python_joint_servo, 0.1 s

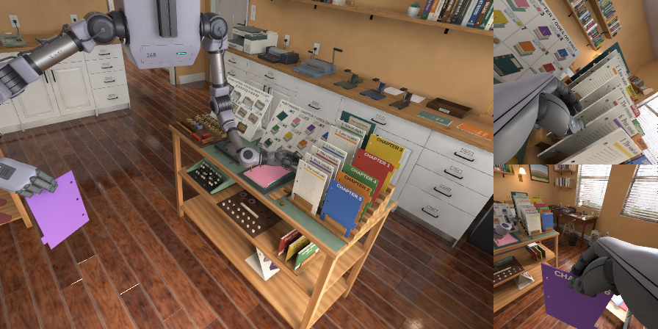R joints 5 65 81 117 -77 -41, 420 -481 307, -18 49 -85, 81 56 15, 0, tips 15 42 124, 21 53 125, 5 52 125, -12 43 56, -28 40 51. L joints 0 5 56 -106 -60 -141, 491 416 174, 94 34 0, 34 -94 1, 13, tips 15 -33 125, 22 -61 125, 5 -61 125, -11 -40 66, -27 -38 59. Torso joints 628. Base. Camera 1238 -385 867, -67 48 -56, 53 84 8
right.servo_j([0.087, 1.134, 1.406, 2.044, -1.351, -0.713])
right.gripper.move(0.000)
right.move_thumb(0.015, 0.042, 0.124)
right.move_index(0.021, 0.053, 0.125)
right.move_middle(0.005, 0.052, 0.125)
right.move_ring(-0.012, 0.043, 0.056)
right.move_little(-0.028, 0.040, 0.051)
left.servo_j([-0.001, 0.093, 0.986, -1.843, -1.046, -2.454])
left.gripper.move(0.013)
left.move_thumb(0.015, -0.033, 0.125)
left.move_index(0.022, -0.061, 0.125)
left.move_middle(0.005, -0.061, 0.125)
left.move_ring(-0.011, -0.040, 0.066)
left.move_little(-0.027, -0.038, 0.059)
torso.move(0.628)
base.move(0.000, 0.000, 0.000)

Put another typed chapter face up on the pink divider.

right.move_thumb(0.019, 0.067, 0.112)
right.move_index(0.020, 0.040, 0.118)
right.move_middle(0.005, 0.041, 0.119)
right.move_little(-0.027, 0.040, 0.051)
left.servo_j([0.046, 0.095, 0.937, -1.846, -1.042, -2.450])
left.move_ring(-0.012, -0.041, 0.065)
left.move_little(-0.027, -0.037, 0.059)
